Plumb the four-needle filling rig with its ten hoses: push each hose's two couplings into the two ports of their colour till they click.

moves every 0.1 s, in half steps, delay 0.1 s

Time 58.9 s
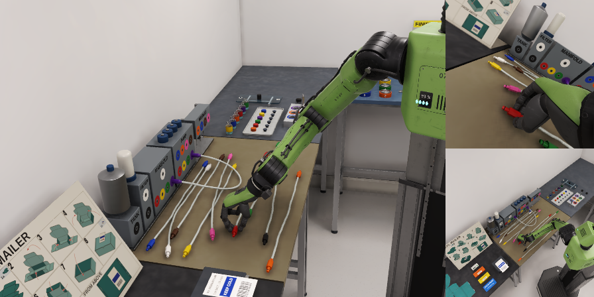C526 R498715549494600494403495526011t513532624i524559625m506557625r490540566e567652606

Rt504525491i498488495m499491495r500500497
R491506507i497488495m499490495r500500497
Rt504524491i497487495r500500497
R493506510r500500497
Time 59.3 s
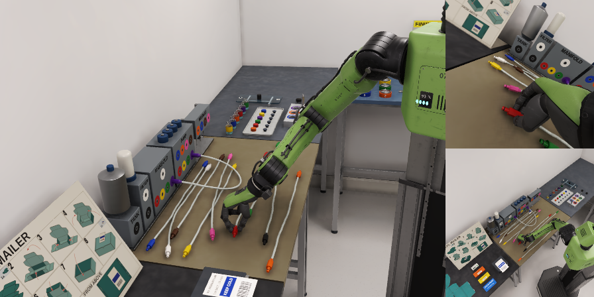C526 R498715549494600494403495526008t513535624i524558625m506557625r490541562e567652606

Rr500500497
hold
R490486503502502502500m499489495r500501497
R486454495501502508500
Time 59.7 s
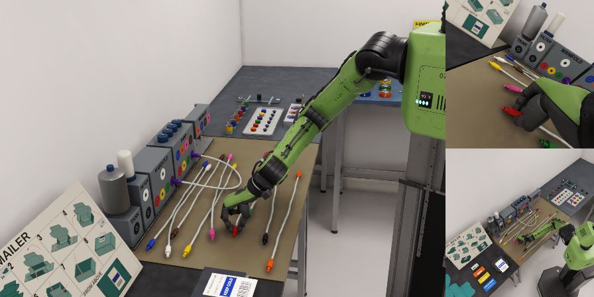C526 R498715549494600494403495526008t514535624i524558625m506557625r490541559e567652606

R480418471495502514500
R482400447491502515500i497486495r500501499
R479396426487502515500
R474400416483502513500
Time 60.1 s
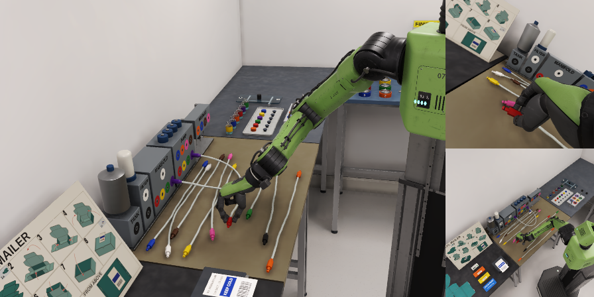C526 R494701544486599491404489528008t514535624i524558626m506557625r490542556e562649606

R474404414481502511500
R476404414479500511500
R478402416479498511500
R483400421479498511500
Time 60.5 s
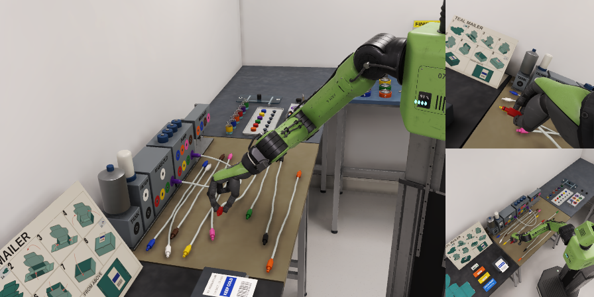C526 R489680525477595478406484531008t514535624i524558626m506557625r490542556e555654594

R487396425477498510500
R491392429477498510500
R495390433479496511500
R500386438479494511500
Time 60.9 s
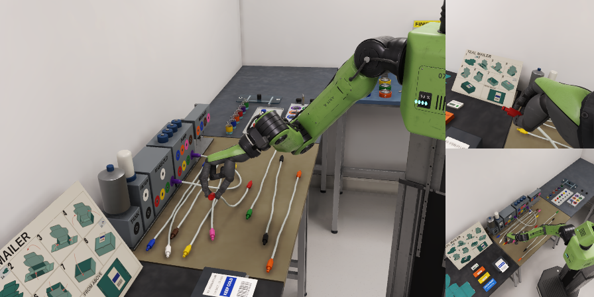C526 R485657508471588463407482532008t514535624i524558626m506557625r490542556e549657578

R506384442479494513500
R510382449479494513500
R513380455479494511500
R519378457479492511500
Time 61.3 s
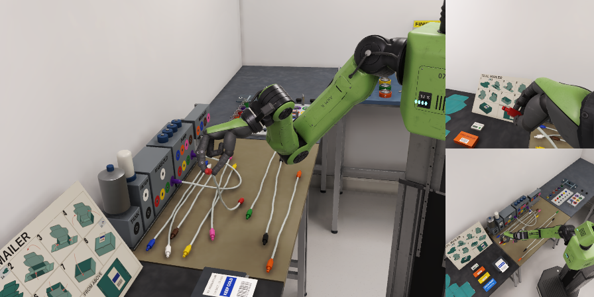C526 R486632496466579449407479531008t514535624i524558626m506557625r490542556e542655561

R525380464481492513500
R530382470481492513500
R530398478483492513500
R523424486487494509500
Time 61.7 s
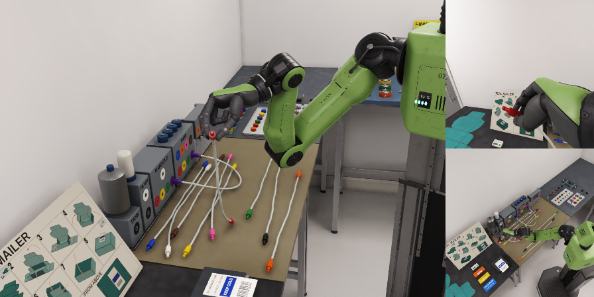C526 R491606487463568436407476529008t514535624i524558626m506557625r490542556e535647543

R513454493492496505500
hold
R502496500
hold
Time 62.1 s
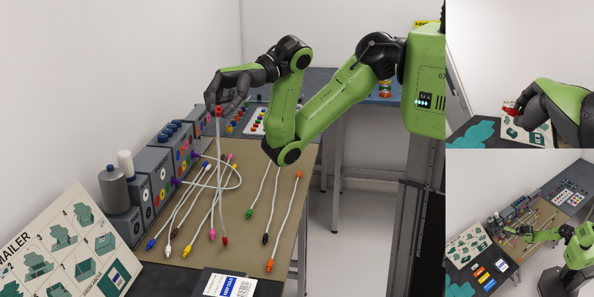C526 R494595485461561431408473528008t514535624i524558626m506557625r490542556e533642536

R500500498
B501500498
B503500492
B508500480
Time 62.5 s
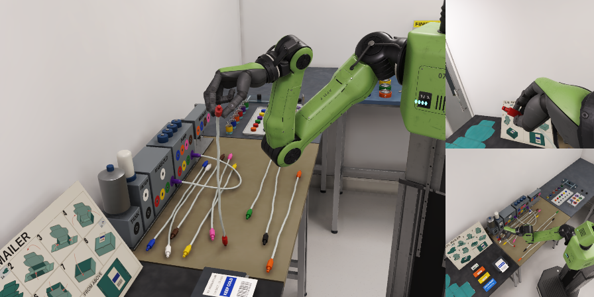C526 R494595485462561431408473528008t514535624i524558626m506557625r490542556e533642536

R500502502 B513500468
R498502502 B518499456
B522499446
B526499438
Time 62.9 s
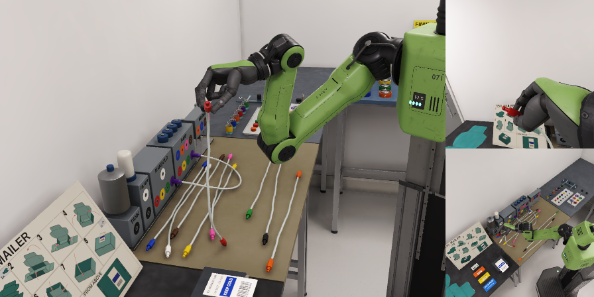C526 R487595495456561435411473536008t514535624i524558626m506557625r490542556e529642542

R498500502 B529498432
B531498425
R498500502500500500500 B532498423
R500500502 B533498423
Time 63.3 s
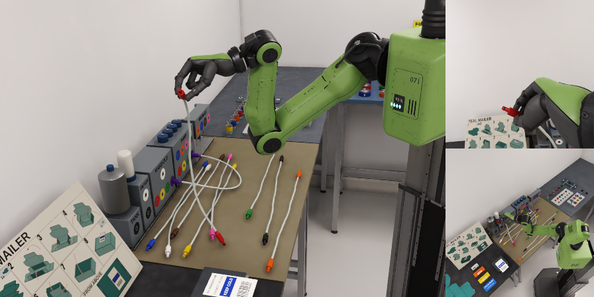C526 R471595519443561445420473553008t514535624i524558626m506557625r490542556e523642557

B533498422
B531498424
B529498429
B526498437
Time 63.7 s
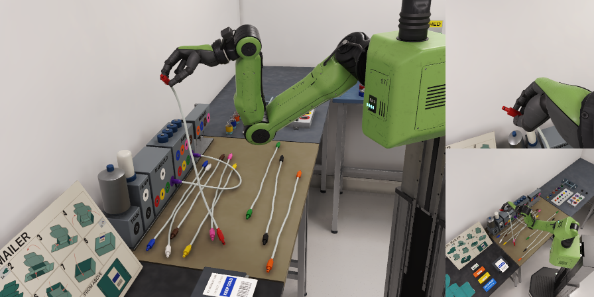C526 R460595549432561459434473570008t514535624i524558626m506557625r490542556e520642574

B522498446
B518499456
R502498498 B514499467
B509499479
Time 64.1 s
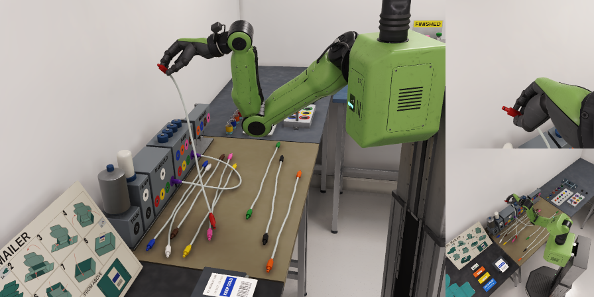C526 R457595572426561471446473580008t514535624i524558626m506557625r490542556e520642587

B504499490
R502498498
hold
hold
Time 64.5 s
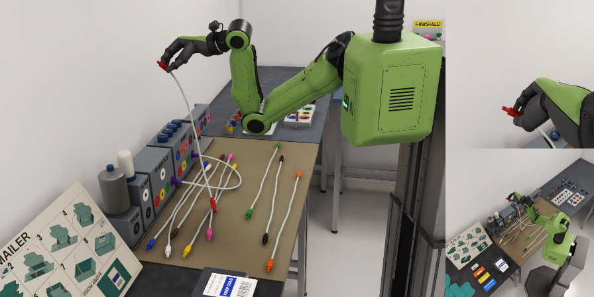C526 R457595577425561474449473582008t514535624i524558626m506557625r490542556e520642590

hold
hold
R506524526486514499500 B500500500
R512550553472530498500
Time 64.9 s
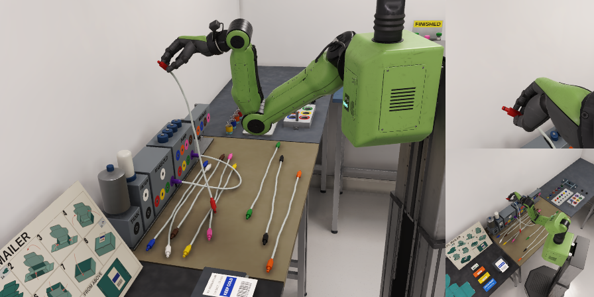C526 R457595577425561474449473582008t514535624i524558626m506557625r490542556e520642590

R513572571466538496500
R509584577466542492500
R501598574471540484500
R495606568477538478500
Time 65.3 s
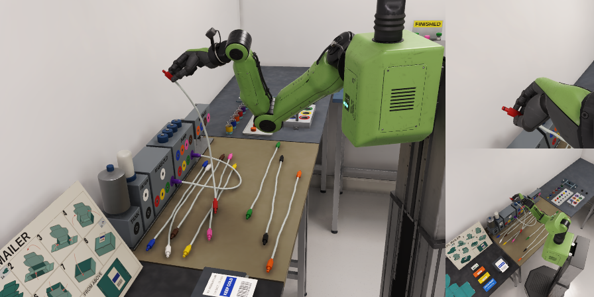C526 R459609591422559480472495596008t513535624i524558626m506557625r490542556e531646602

R492612560484530471500
R492616554488524465500
R497620546490520463500
R503622540491518461500
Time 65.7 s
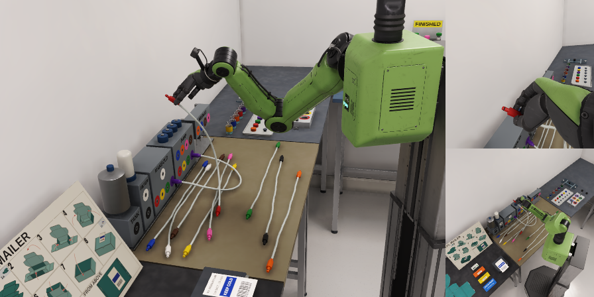C526 R458633604431571489495511599008t513535624i524558626m506557625r490542556e539650606

R512622537493516461500
R518620535493516461500
R528618534493516461500
R536618533493516461500
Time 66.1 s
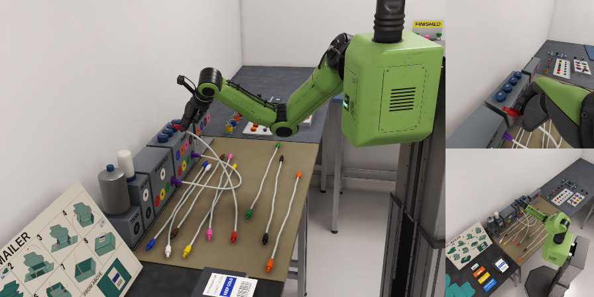C526 R460660612452587491511516598008t513535624i524558626m506557625r490542556e542653604

R544614529494516464500
R549604523494514466500
R541580517496512474500
R531554512497508482500
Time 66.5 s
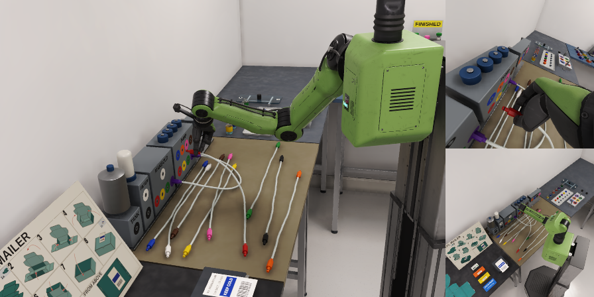C526 R470684618476597491527516595008t513535624i524558626m506557625r490542556e546656602

R518526507499504490500
hold
hold
hold
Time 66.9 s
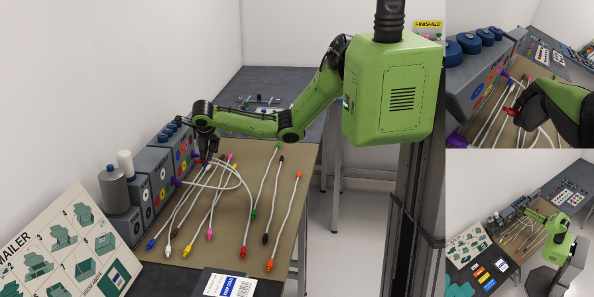C526 R475692620485598490532514594008t513535624i524558626m506557625r490542556e547657602

hold
hold
R498498500
hold
hold
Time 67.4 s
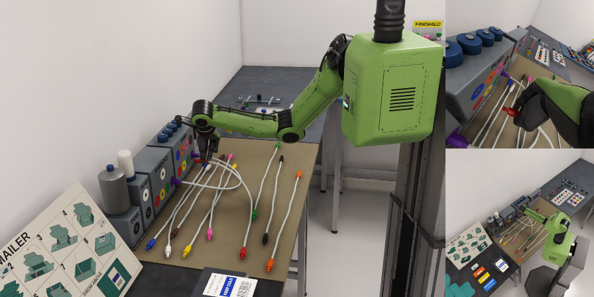C526 R474692620485598490532514594008t513535624i524558626m506557625r490542556e546657602

hold
R484520505496502500500
R467542512492506497500
R457556513490506497500
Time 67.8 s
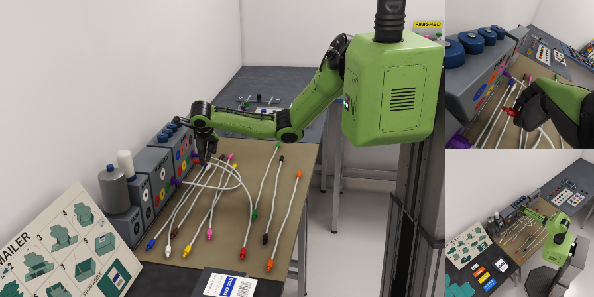C526 R472694621485598488533516593008t513535624i524558626m506557625r490542556e545657601

R455554513490506497500
R459536511492504499500
R465514510494502502500
R471502508496500502500
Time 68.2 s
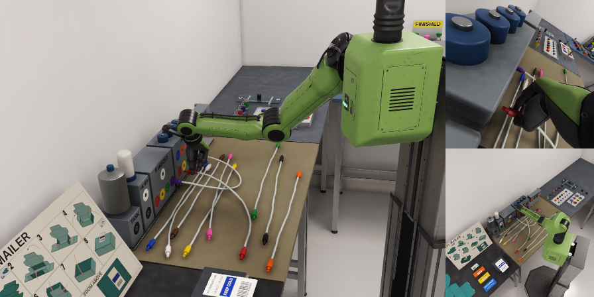C526 R463704623486597482537522590008t513535624i524558626m506557625r490542556e535653597

R477500508498500502500
hold
R498500502500500500500
R500498500
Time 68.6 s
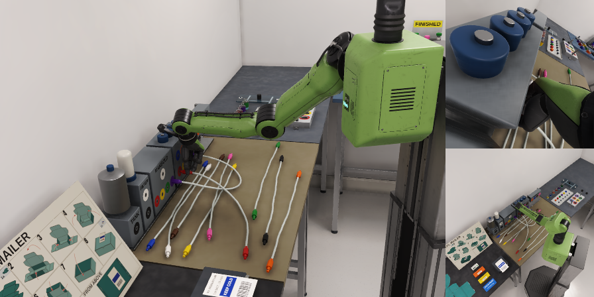C526 R459704625485597480537524590008t513535624i524558626m506557625r490542556e531649596

hold
R498498500
R490496501500500502500
R482492503498500502500
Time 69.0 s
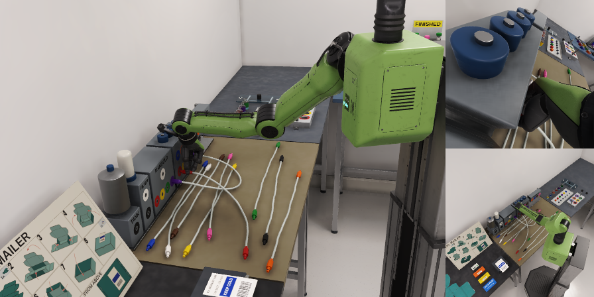C526 R459704625485597480537524590008t513535624i524558626m506557625r490542556e530649596

hold
hold
R490498499
hold
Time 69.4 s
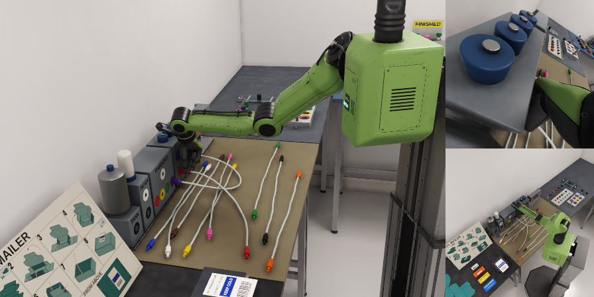C526 R458703625485597479537525589008t513535624i524558626m506557625r490542556e529648596

Rt505526490i497485494m500488494r500501500
R486496499500500504500t508540479i496477489m499481489
R476494500500500506500t510549468i495471485m498475485
R466490502499500508500t510549467i495470484m498475484
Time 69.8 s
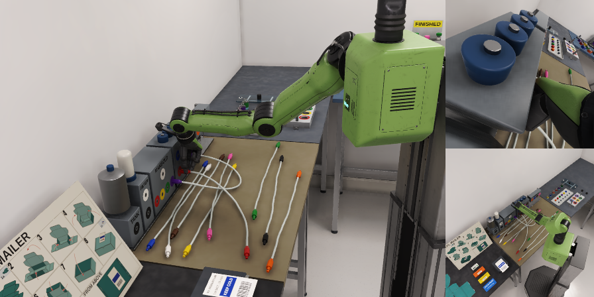C526 R458703625485596478537526589007t513536624i522558626m507557625r490543556e528648595

R458488501497500510500m498474484
R458488499499498510500t512549467
R458488497
hold
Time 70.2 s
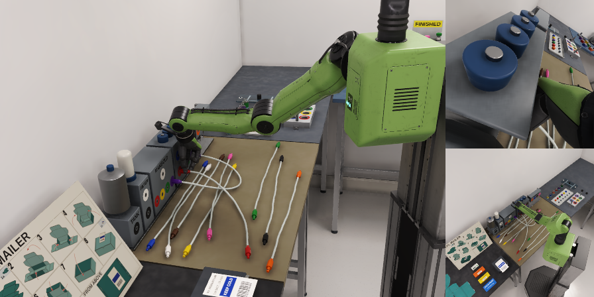C526 R457703625483596477538528588006t510537623i524558626m505558625r490543556e526646595

Ri493469484m499472483
hold
R474490498t512546469i494470485m500473483
R488494501502498502500t508530484i496481491m500484490r500498503
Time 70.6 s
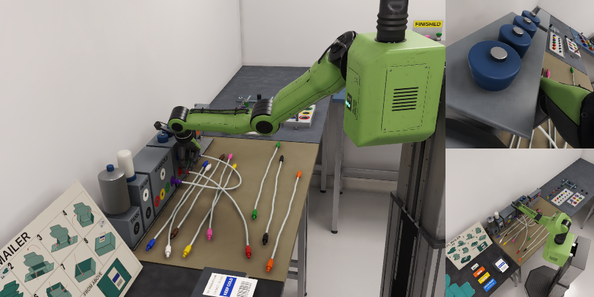C526 R456703625483596477537528588006t511538623i525559627m506559626r490543556e526645595

R498498502502498498500t504503498i499499497m501500497r500497507
R498498504500498498500t503489501i500508499m500509499r500499505
Rt502488501i499508499m499509500r500499506
R498496504t502488502i499507500m499508501r500499504
